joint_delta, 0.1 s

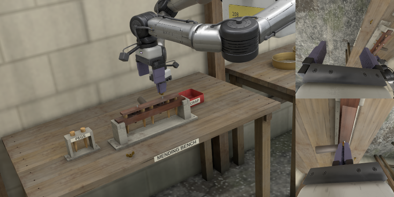R joints 10 75 -54 123 50 -65 -148, 279 -382 195, 0 0 -100, -32 95 0, 3. L joints 80 15 -81 90 81 -96 73, 527 0 437, 0 0 -100, 0 -100 0, 94. Torso joints 580. Base. Camera 1082 1049 862, -41 -82 -39, -86 49 -13

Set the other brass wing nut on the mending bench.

R475508529548497470771497 L500501500501500500500500
